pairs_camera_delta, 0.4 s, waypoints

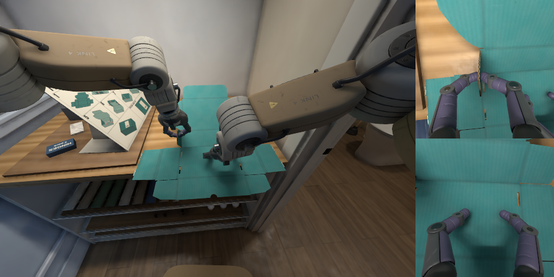R 47 68 530, -4 24 97, 100 -5 6, 56, tips 0 -37 146, 0 36 147. L -107 -14 545, 4 44 90, 100 -8 0, 0, tips 0 -2 141, 0 -16 143. Base. Head 1 40. Camera 414, 0 -76 -65

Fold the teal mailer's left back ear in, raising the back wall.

R: position x=+1 y=+5 z=+4 rotation rx=-1.2 ry=+0.1 rz=+0.1 grip=+7 thumb thumb_x=+0 thumb_y=-2 thumb_z=+1 index index_x=+0 index_y=+4 index_z=+1 | L: position x=+6 y=+15 z=-11 rotation rx=+1.2 ry=-3.1 rz=+0.8 thumb thumb_x=+0 thumb_y=-10 thumb_z=-3 index index_x=+0 index_y=+15 index_z=-5 | base forward=+0 left=-1 turn_left=+0.0 | head pan=-0.1 tilt=+0.1
